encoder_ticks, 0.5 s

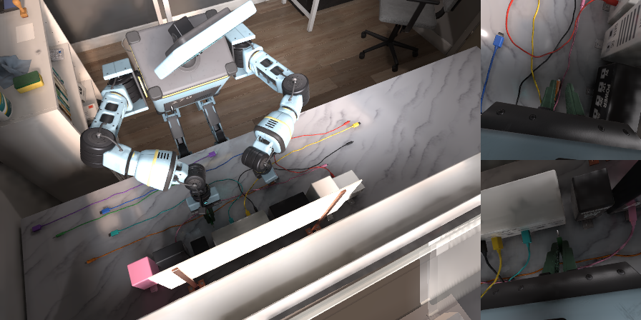R joints 143 26 -119 94 81 -59 72, 635 -134 58, 42 -1 -91, 0 -100 1, 8. L joints 134 17 -103 79 89 -104 149, 583 157 86, 0 42 -91, 100 -1 0, 19. Torso joints 291. Base. Camera 982 -166 1069, -45 21 -87, 42 91 0
3673,2339,691,3118,2965,1375,2872,8,3571,2238,874,2945,3056,870,3746,19,291,0,0,2048

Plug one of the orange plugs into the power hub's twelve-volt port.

3668,2323,676,3091,2971,1396,2863,0,3573,2238,875,2947,3057,869,3746,19,289,0,0,2048
